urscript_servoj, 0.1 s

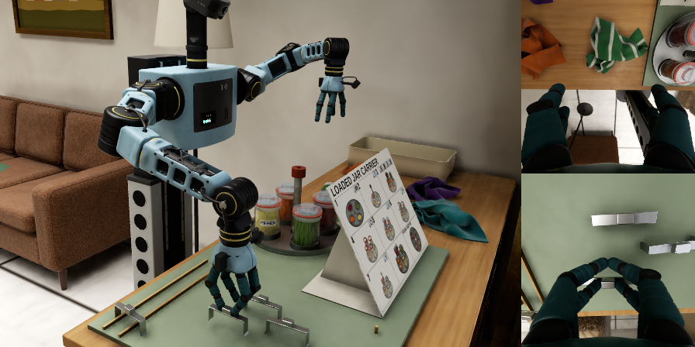R joints 86 63 -103 67 95 -74 6, 516 -475 75, 0 0 -100, 100 -4 0, 0, tips 19 -7 130, 19 7 130, -19 17 131, -19 -18 131. L joints 165 75 -144 121 114 -99 130, 363 324 310, 0 0 -100, 0 -100 0, 112, tips 19 66 131, 19 -66 131, -19 -66 131, -19 66 131. Torso joints 705. Base. Camera 973 -1160 611, -48 82 -31, 86 52 3
servoj([1.5082, 1.0922, -1.8040, 1.1676, 1.6616, -1.2928, 0.1061]) # right
rq_move(255) # right
set_thumb([0.019, -0.007, 0.130]) # right
set_index([0.019, 0.007, 0.130]) # right
set_middle([-0.019, 0.017, 0.131]) # right
set_ring([-0.019, -0.018, 0.131]) # right
servoj([2.8804, 1.3028, -2.5153, 2.1181, 1.9811, -1.7256, 2.2679]) # left
rq_move(0) # left
set_thumb([0.019, 0.066, 0.131]) # left
set_index([0.019, -0.066, 0.131]) # left
set_middle([-0.019, -0.066, 0.131]) # left
set_ring([-0.019, 0.066, 0.131]) # left
set_torso([0.705])
set_base([0.000, 0.000, 0.0000])

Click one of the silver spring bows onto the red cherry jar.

servoj([1.5040, 1.0903, -1.8046, 1.1637, 1.6624, -1.2883, 0.1040]) # right
set_thumb([0.019, -0.006, 0.129]) # right
set_index([0.019, 0.004, 0.129]) # right
set_middle([-0.019, 0.012, 0.130]) # right
set_ring([-0.019, -0.013, 0.130]) # right
set_base([0.000, 0.000, -0.0001])
